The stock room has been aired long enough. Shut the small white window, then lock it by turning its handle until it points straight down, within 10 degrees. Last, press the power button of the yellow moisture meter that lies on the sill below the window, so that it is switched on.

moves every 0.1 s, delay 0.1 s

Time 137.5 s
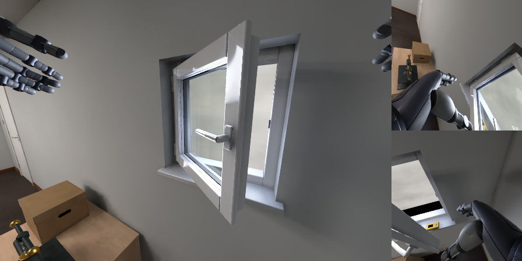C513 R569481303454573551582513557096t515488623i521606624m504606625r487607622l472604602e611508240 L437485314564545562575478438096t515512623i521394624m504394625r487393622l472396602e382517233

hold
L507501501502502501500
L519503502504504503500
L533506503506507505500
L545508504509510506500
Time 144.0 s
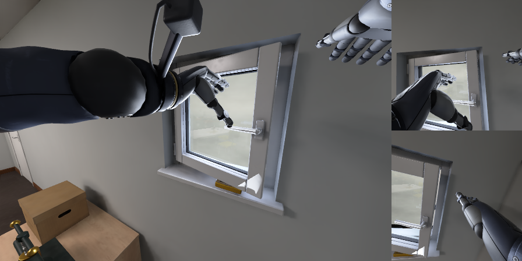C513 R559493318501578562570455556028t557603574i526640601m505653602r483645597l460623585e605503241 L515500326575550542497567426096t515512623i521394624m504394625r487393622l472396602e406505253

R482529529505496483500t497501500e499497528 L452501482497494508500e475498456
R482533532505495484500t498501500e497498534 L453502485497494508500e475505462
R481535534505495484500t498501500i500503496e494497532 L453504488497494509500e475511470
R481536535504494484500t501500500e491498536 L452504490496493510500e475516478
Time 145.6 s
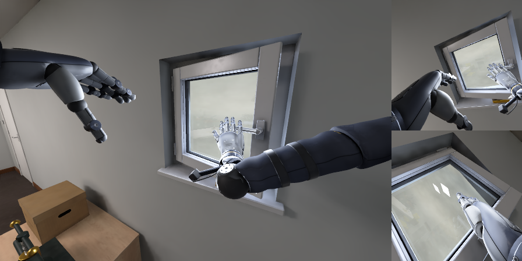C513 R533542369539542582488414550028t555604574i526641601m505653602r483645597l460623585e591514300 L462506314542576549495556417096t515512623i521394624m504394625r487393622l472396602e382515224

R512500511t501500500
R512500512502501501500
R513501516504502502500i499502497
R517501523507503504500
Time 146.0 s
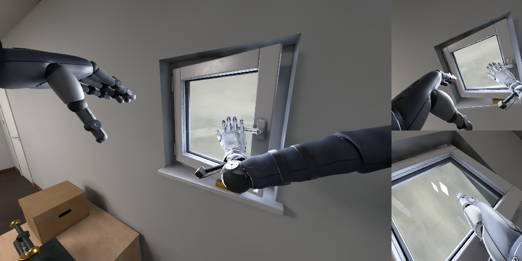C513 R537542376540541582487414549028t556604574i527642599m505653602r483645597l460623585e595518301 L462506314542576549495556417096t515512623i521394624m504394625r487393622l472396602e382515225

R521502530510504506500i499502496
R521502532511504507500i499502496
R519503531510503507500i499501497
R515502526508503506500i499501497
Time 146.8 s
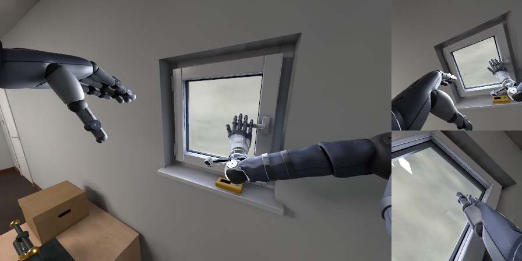C513 R549542395541527587503404528029t556604574i526644596m505653602r483645597l460623585e595526308 L462506314542576549495556417096t515512623i521394624m504394625r487393622l472396602e382515224

R503499508
R504500509
R505501509i501499501
R505501509
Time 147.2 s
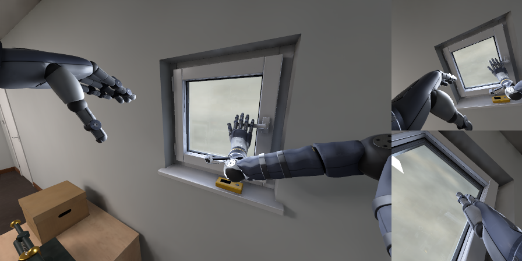C513 R551542399541524588506403523029t556604574i526644596m505653602r483645597l460623585e594527310 L462506314542576549496556417096t515512623i521394624m504394625r487393622l472396602e382515225

R505501508
R503501506
R502502505500500501500
Rl501497503
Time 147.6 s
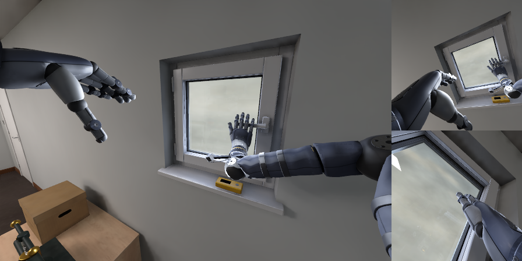C513 R552541401542524588506403523029t556604574i527643597m505653602r483645597l460624583e594528310 L462506314542576549496556417096t515512623i521394624m504394625r487393622l472396602e382515225

hold
Rl501497504
hold
hold
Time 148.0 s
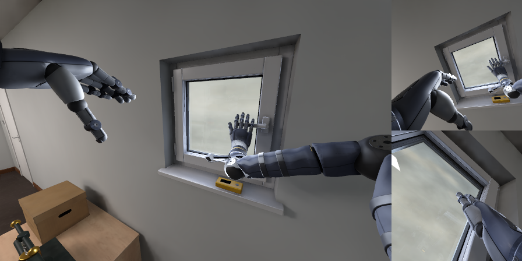C513 R552541402542523588507403523029t556604574i527643597m505653602r483645597l460624583e593528311 L462506314542576549495556417096t515512623i521394624m504394625r487393622l472396602e382515225

Rl501496504 L502501504
L502501506
Rl501497504
hold
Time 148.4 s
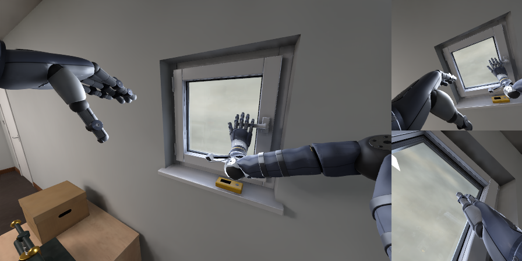C513 R552541402542523588506403523029t556604574i527643597m505653602r483645597l460623585e594528311 L462506315542576549495556417096t515512623i521394624m504394625r487393622l472396602e382515226

Rl500496504 L501501502
Rl500496504
R503506504498499499500l500496504
R505509502497500496500
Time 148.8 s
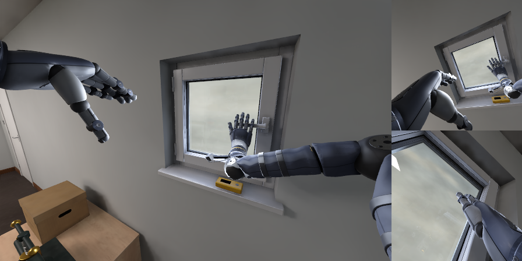C513 R552541402542523588506403523029t556604574i527643597m505653602r483645597l460622585e594528311 L462506315542576549495556417096t515512623i521394624m504394625r487393622l472396602e383515226

R508514500495500493500
R510518499492499489500i500500501l501496505
R513522499491499486500l501496505
R516525499491500485500i500498503
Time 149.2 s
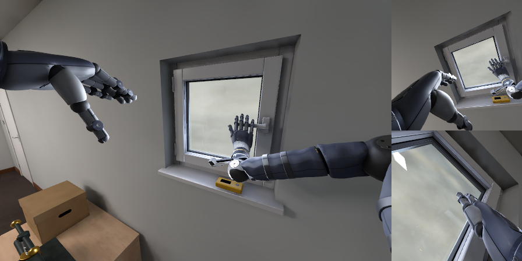C513 R554543400545523586495404528031t556604574i527646593m505653602r483645597l460623584e596527309 L462506315542576549496556417096t515512623i521394624m504394625r487393622l472396602e383515226

R518525499490500485500i500495507
R520524499490501484500i500494508
R522523498490501484500i500493509e512498487
R523522497490501484500i501492510e513497485
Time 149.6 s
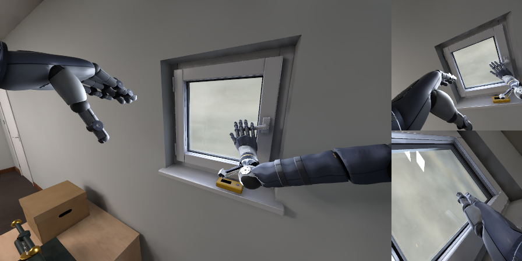C512 R560549397550522584473412539032t556604574i526648591m505653602r483645597l460623585e602527304 L462506315542576549496556417096t515512623i521394624m504394625r487393622l472396602e383515226

R525520497490501484500i501492510e514498484
R526519496490501485500i501492508
R527517495489501485500i501492508
R528515495489501484500
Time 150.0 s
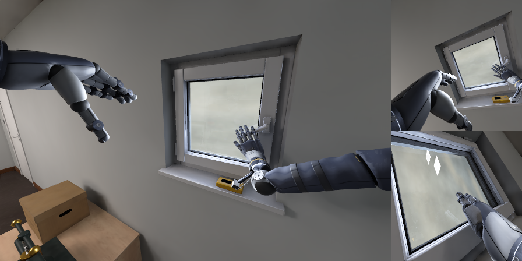C513 R566553394555519581453426548030t556604574i527645595m505653602r483645597l460623585e608525297 L462506315542576549496556417096t515512623i521394624m504394625r487393622l472396602e384515226

R529513494490501484500i501493507
R530512494490501485500i501495506e508491478
R530510494490501485500
R530508493490501485500l501495505
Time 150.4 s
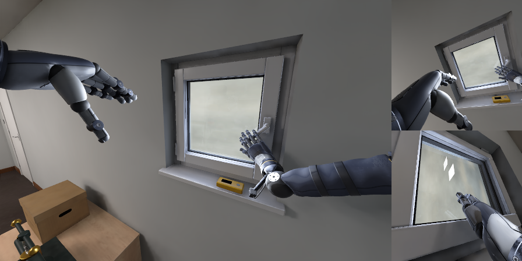C513 R574555390559514579437446557029t556604574i527643597m505653602r483645597l460623584e612521288 L462506315542576549496556417096t515512623i521394624m504394625r487393622l472396602e384515226

R531506493490502485500i500493507
R531504493490502485500
R531501493490502485500i501493508l501495505
R531499493491502485500i501495506l500496505e498486477
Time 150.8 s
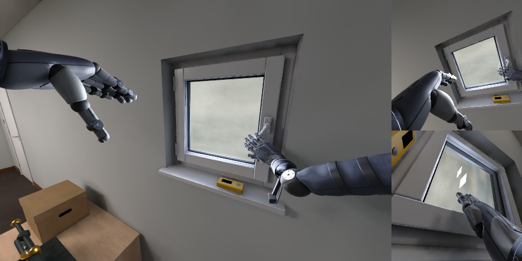C513 R582554386563509577427471562029t556604574i526643597m505653602r483645597l460623585e612514278 L462506315542576549496556417096t515512623i521394624m504394625r487393622l472396602e384515226

R531498493491502485500e501491478
R531496494491502486500i500494507e500492479
R530495494492502487500e499492481
R527495496494502489500i501493508e499494484
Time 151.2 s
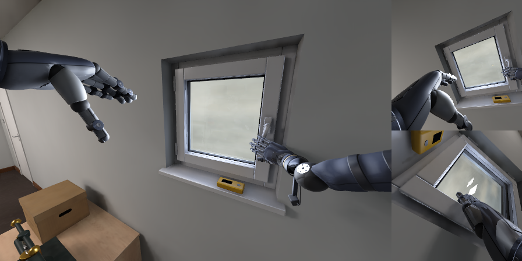C513 R588552382564504577423497564030t556604574i527644596m505653602r483645597l460623585e611508269 L462506315542576549496556417096t515512623i521394624m504394625r487393622l472396602e384515225

R524496498496502492500e500497489
R521497499497502495500l501495506e501499492
R519498500498503498500e502500495
Re501501498
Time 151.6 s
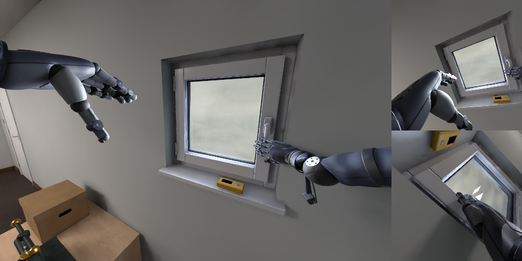C513 R592549380564500577424512563030t556604574i527644596m505653602r483645597l460623585e610506264 L462506315542576549496556417096t515512623i521394624m504394625r487393622l472396602e384515225

hold
Rl500494506
Ri500492509
R515502500501502502500l500495505
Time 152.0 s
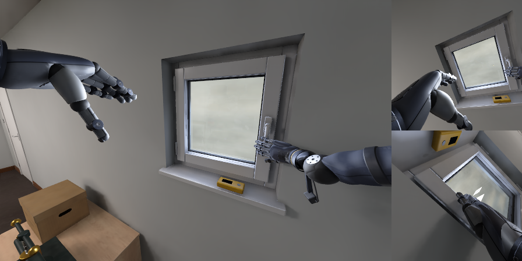C513 R592549380564500576424514564030t556604574i527644596m505653602r483645597l460623586e610506263 L462506315542576549496556417096t515512623i521394624m504394625r487393622l472396602e385515225

R508503497502502504500e511510500
R500505493503502506500i500492508e514513502
R492506489504501508500i500493507l500497502
R488504487503501509500i500496504l500498502
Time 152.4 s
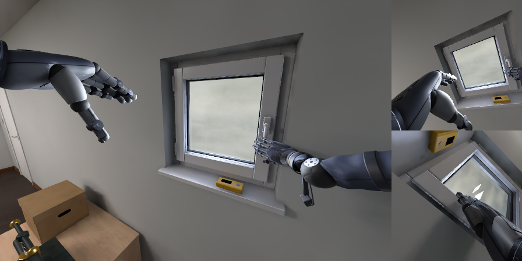C513 R589551378565502576425508565027t556604574i527639602m505653602r483645597l460620588e612509264 L462506315542576549495556417096t515512623i521394624m504394625r487393622l472396602e383515225

R487502487502500510500i500501499
R484502490501500513500i500505494l501500500
R482505493500500516500i500506493l500503497
R482508497500501518500i500505495 L499500501
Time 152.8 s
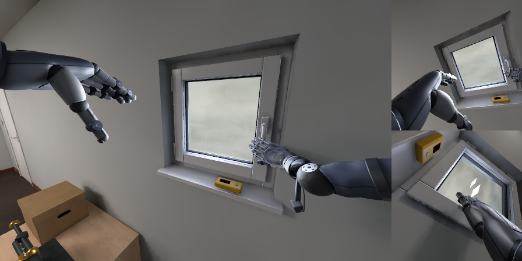C513 R583553374565511575425493566027t556604574i527640601m505653602r483645597l461619589e614513264 L462506315542576549496556417096t515512623i521394624m504394625r487393622l472396602e382515225

R484511500501502518500l499503497e506513515
R485514503501502518500e506515519
R485514504501502518500
R485513504501503518500
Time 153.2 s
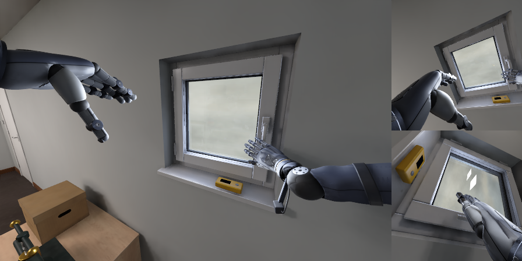C513 R575558374561528574431473567029t556604574i527644597m505653602r483645597l460623585e617518270 L462506315542576549496556417096t515512623i521394624m504394625r487393622l472396602e382515225

R483514505502503518500
R483515507502502518500
R484515508501502518500
R486516509501503518500
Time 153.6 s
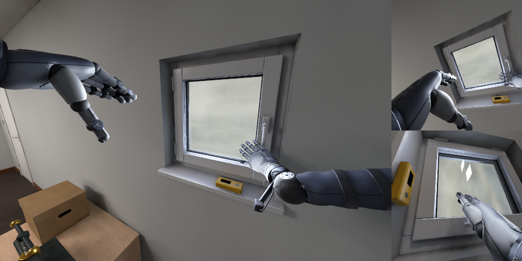C513 R568565376555542572444455569029t556604574i527643597m505653602r483645597l460623585e619527280 L462506315542576549496556417096t515512623i521394624m504394625r487393622l472396602e382515225

R485516509501503518500
R485516508502503518500
R484516508502503518500
R485516508501503518500
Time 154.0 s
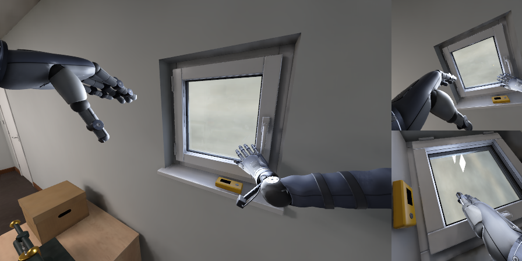C513 R561572380545555571462440571029t556604574i527643597m505653602r483645597l460623585e616531289 L462506315542576549495556417096t515512623i521394624m504394625r487393622l472396602e382515225

R486515508500503518500
R487516507500503518500
R488516507501503518500
R488516506501503518500e490502514
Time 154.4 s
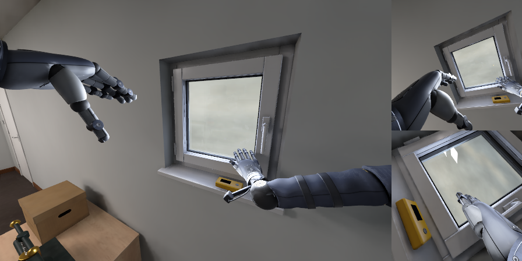C513 R555580383532565569483432572029t556604574i527643597m505653602r483645597l460623585e612534297 L462506315542576549495556417096t515512623i521394624m504394625r487393622l472396602e382515225

R489515505500503518500e490500512
R490513504500502517500e493503509
R491511502500502515500e497507507
R494509501499502511500
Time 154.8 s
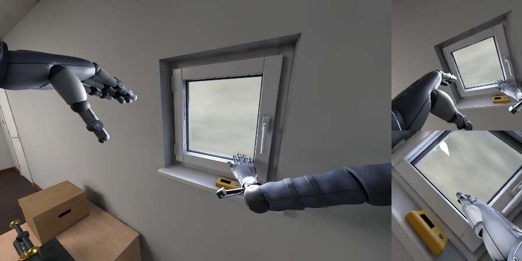C513 R550586385517571568503430572029t556604574i527643597m505653602r483645597l460623585e608535303 L462506315542576549496556417096t515512623i521394624m504394625r487393622l472396602e382515225

R497506501499501508500
R498503500500500505500
hold
R500500500
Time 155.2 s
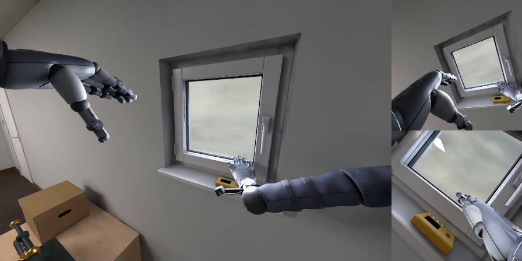C513 R548588385510573567512432572029t556604574i527643597m505653602r483645597l460623585e608537304 L462506315542576549495556417096t515512623i521394624m504394625r487393622l472396602e382515225

R500500500
hold
Rt500499501i499496504m500499501
Rt502491507i493476520m499482515r500491509l500498502
Rt498479512i490445530m499428521r502453523l502482513
Rt488466512i493419522m501399489r505410505l510439515
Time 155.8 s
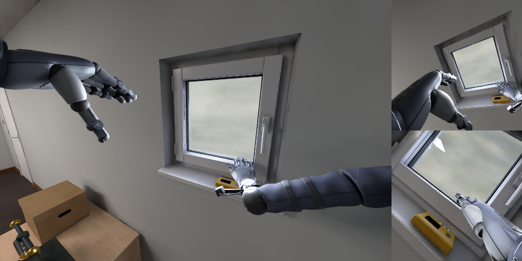C513 R548589385510573568511432572021t556599579i522629611m504641612r483639603l460621587e608538304 L462506315542576549495556417096t515512623i521394624m504394625r487393622l472396602e382515225

Rt474457503i498429507m502417459r507411465l516421484
Rt472461495i500459497m503463457r506446450l513441461
Rt480474495l510478462
Rt490489497m500498493r500498489
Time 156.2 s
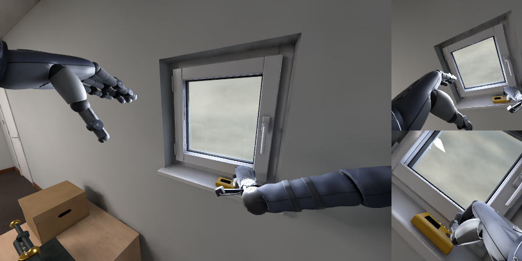C513 R548589385510573568511432572000t530552585i517549625m506544581r490540575l476539570e608538304 L462506315542576549495556417096t515512623i521394624m504394625r487393622l472396602e382515225

Rt493497496m500500495r500500494l501500495
R500501500t497499498r500501496l500500498
R501502501t498500498
R502504502t499500498
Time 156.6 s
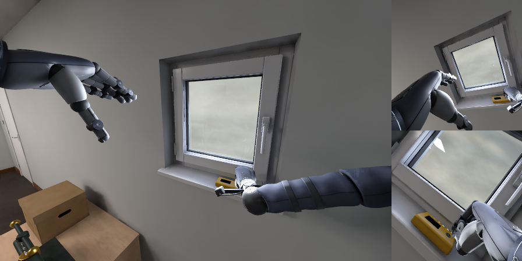C513 R548589386510573568511432572000t522543583i517547624m506543575r490540567l477539560e608538304 L462506315542576549495556417096t515512623i521394624m504394625r487393622l472396602e382515225

R502504503i500502501
R502504502i500502501
R502505502i500501500
R502505502
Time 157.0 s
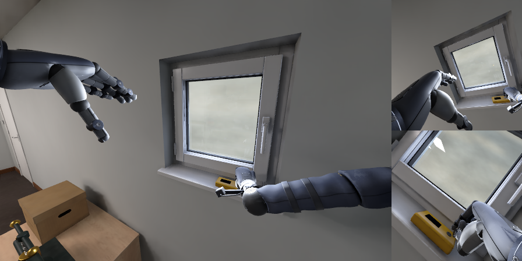C513 R549590387510573568511432572000t521544581i517548625m506543575r490540566l478539560e608538305 L462506315542576549495556417096t515512623i521394624m504394625r487393622l472396602e382515225

R501505501
R501505501
R500505500i500502501
R500505500
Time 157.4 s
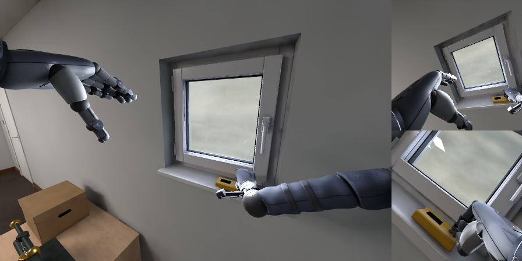C513 R550593387510573568511432572000t521543581i518545624m506543575r490540566l478539560e608539305 L462506315542576549495556417096t515512623i521394624m504394625r487393622l472396602e382515225

R500505500
R500505500i499502500
R500505500
R500505500
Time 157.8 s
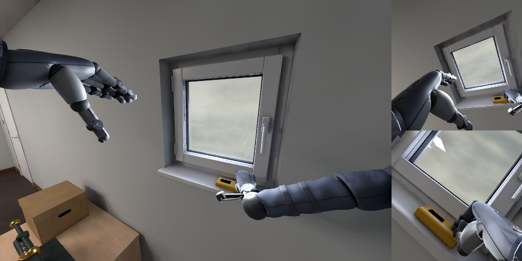C513 R549595387510573568511432572000t521544581i517547624m506543575r490540566l478539560e607540306 L462506315542576549495556417096t515512623i521394624m504394625r487393622l472396602e382515225

R501506500i499502501
R501508500
R501510501i500502501
R501500502i500499500
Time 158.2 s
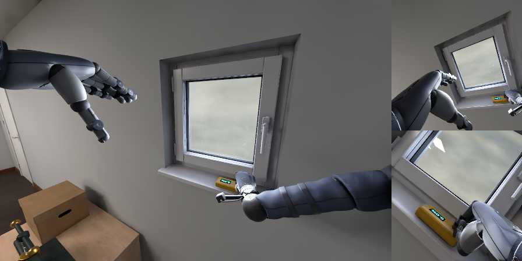C513 R549595387510572568511431571000t521544581i517550625m506543575r490540566l478539560e607541307 L462506315542576549495556417096t515512623i521394624m504394625r487393622l472396602e382515226

hold
Ri500497499
Ri500498499
hold
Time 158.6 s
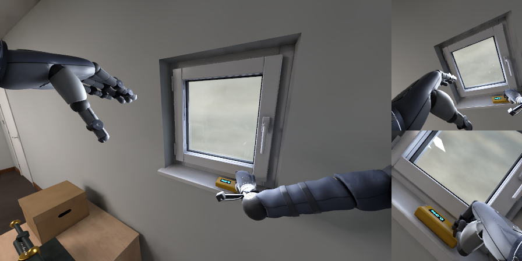C513 R549595387510573568511431572000t521544581i517548624m506543575r490540566l478539560e607540306 L462506315542576549495556417096t515512623i521394624m504394625r487393622l472396602e382515225

hold
R499491498i500501500
R497481495
R493476486
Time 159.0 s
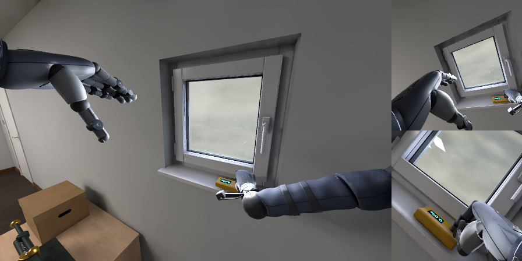C513 R549592387510573568511432572000t521543581i518546624m506543575r490540566l478539560e607540306 L462506315542576549495556417096t515512623i521394624m504394625r487393622l472396602e382515225

R489478477i500502501
R486481472
R485484471
R486487474
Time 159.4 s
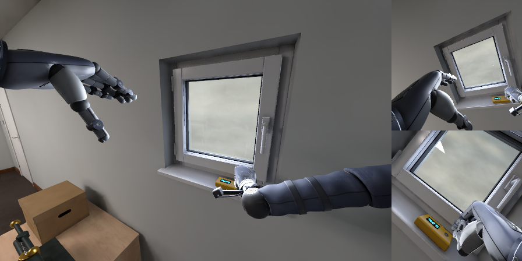C513 R544584377510573568511432572000t521544581i518547624m506543575r490540566l478539560e608536303 L462506315542576549495556417096t515512623i521394624m504394625r487393622l472396602e382515225

R488489479
R491492484
R494494488
R497497493
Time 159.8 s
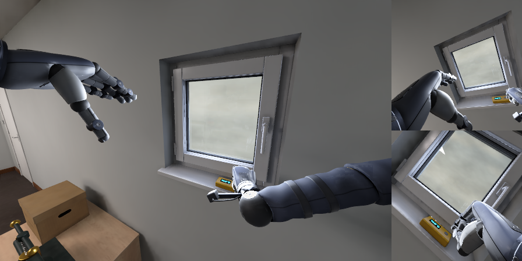C513 R540579368510573568511432572000t521544581i518547624m506543575r490540566l478539560e606532302 L462506315542576549495556417096t515512623i521394624m504394625r487393622l472396602e382515225

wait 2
R500500500
Ri499501500
Rt499501508i499509503m500500504r500499501
Rt498492529i499526505m499501520r499498513l501498505
Rt495468542i499545503m498522541r498508537l500501526
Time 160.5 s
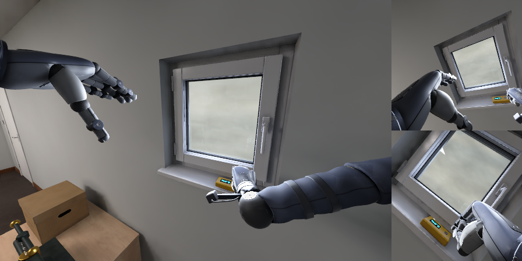C513 R539579367510573568511432572000t521544582i517548625m506543576r490540567l478539560e606531302 L462506315542576549495556417096t515512623i521394624m504394625r487393622l472396602e382515225

Rt495449533i504548498m498555544r497545552l497525546
Rt497455514i503529497m499553528r498561540l493560537
Rt499473500i504516496m500536508r499551516l494562515
Rt500489498m500518500r501526501l498537497
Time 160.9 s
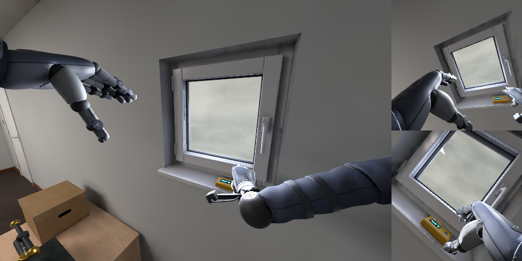C513 R539579367510573568511432572080t516499626i519599626m504589626r487577622l474563607e606531302 L462506315542576549495556417096t515512623i521394624m504394625r487393622l472396602e382515225

Rr500513498l501513495
Rr500507499l501505497
Rl500504498
hold
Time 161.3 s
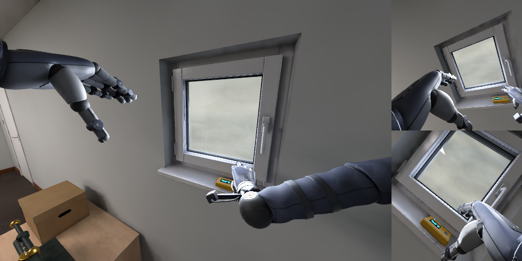C513 R539579367510573568511432572096t516488623i521605624m504606626r487606622l473602603e606531302 L462506315542576549495556417096t515512623i521394624m504394625r487393622l472396602e382515225

hold
hold
hold
hold
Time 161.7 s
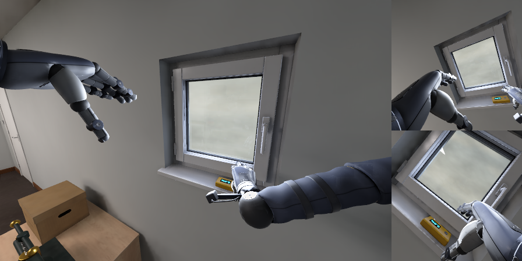C513 R539579367510573568511432572096t516488623i521605624m504607626r487607622l472604602e606531302 L462506315542576549495556417096t515512623i521394624m504394625r487393622l472396602e382515225

hold
hold
hold
hold
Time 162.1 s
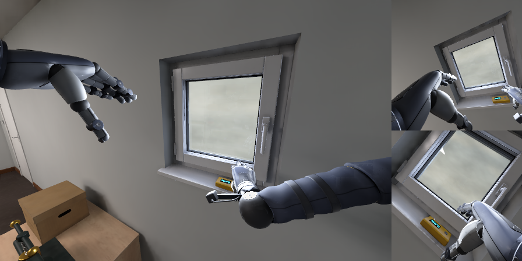C513 R539579367510573568511432572096t516488623i521605624m504607626r487607622l472604602e606531302 L462506315542576549495556417096t515512623i521394624m504394625r487393622l472396602e382515225

done
